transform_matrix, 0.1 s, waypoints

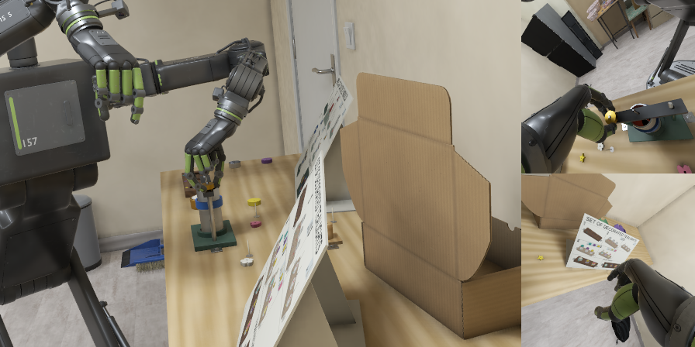R 584 -59 351, -1 -10 -99, 97 22 -3, 39, tips 15 10 125, 15 83 125, 6 44 74, -10 41 66, -22 39 59. L 411 201 140, 2 0 -100, 19 98 1, 18, tips 14 -30 124, 25 -64 126, 6 -62 126, -10 -42 56, -22 -42 51. Base. Camera 1622 -567 525, -77 58 -25, 62 78 -10
right matrix: -0.223 0.975 -0.007 0.584 0.970 0.221 -0.105 -0.059 -0.101 -0.030 -0.994 0.351; gripper: 0.039; thumb: 0.015 0.010 0.125; index: 0.015 0.083 0.125; middle: 0.006 0.044 0.074; ring: -0.010 0.041 0.066; little: -0.022 0.039 0.059
left matrix: -0.981 0.190 0.024 0.411 0.190 0.982 0.003 0.201 -0.023 0.007 -1.000 0.140; gripper: 0.018; thumb: 0.014 -0.030 0.124; index: 0.025 -0.064 0.126; middle: 0.006 -0.062 0.126; ring: -0.010 -0.042 0.056; little: -0.022 -0.042 0.051
base: 0.000 0.000 0.000

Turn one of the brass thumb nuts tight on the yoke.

right matrix: -0.222 0.975 -0.005 0.583 0.970 0.221 -0.104 -0.059 -0.100 -0.028 -0.995 0.351; gripper: 0.040; thumb: 0.015 0.009 0.125; index: 0.015 0.084 0.125; little: -0.021 0.039 0.059
left matrix: -0.783 0.622 0.006 0.409 0.622 0.783 0.003 0.203 -0.003 0.006 -1.000 0.140; gripper: 0.004; thumb: 0.017 -0.047 0.118; index: 0.022 -0.049 0.121; middle: 0.006 -0.053 0.121; ring: -0.011 -0.042 0.056
base: 0.000 0.000 0.001
